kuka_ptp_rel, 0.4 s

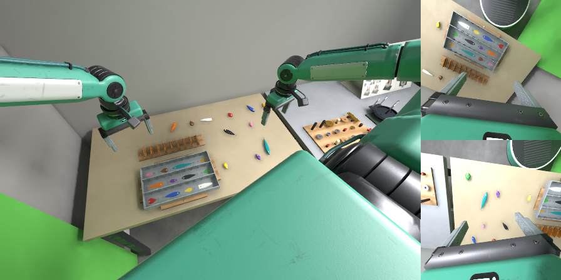R joints -2 97 -22 107 90 -64 16, 421 -581 1094, 0 0 -100, 0 100 0, 110. L joints 111 1 -126 86 117 -59 71, 575 -61 1164, 0 0 -100, 0 100 0, 110. Torso joints 862. Base. Head -35 52. Camera 117 -47 1646, 50 -35 -79, -57 -82 0

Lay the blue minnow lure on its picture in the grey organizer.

R: PTP_REL {A1 -0.21, A2 -0.79, A3 0.53, A4 -0.79, A5 -0.12, A6 -0.59, A7 -0.62}
L: PTP_REL {A1 -0.29, A2 -0.48, A3 0.08, A4 -0.76, A5 0.20, A6 -0.40, A7 -0.21}
SET_base({forward 3.1, left -8.9, turn_left 0.55})
